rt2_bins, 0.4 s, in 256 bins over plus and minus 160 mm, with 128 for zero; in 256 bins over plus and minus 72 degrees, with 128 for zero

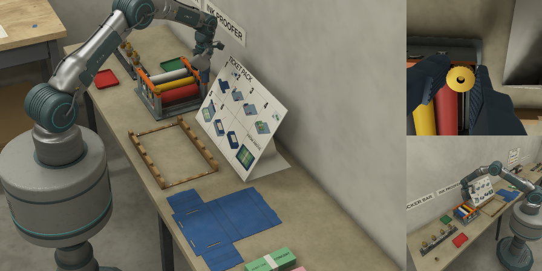R 680 254 129, 0 0 -100, -25 -97 0, 29. Base. Camera -156 -1455 1324, 34 71 -61, 90 -44 -1

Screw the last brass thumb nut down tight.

0 121 134 128 128 128 43 202 128 128 128
